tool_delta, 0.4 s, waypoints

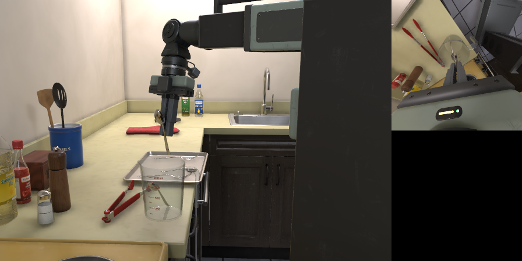R -76 182 922, -12 97 -21, 88 0 -48, 5. Camera 410, 0 19 98, 100 0 0

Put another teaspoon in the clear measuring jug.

R522501586500500500495
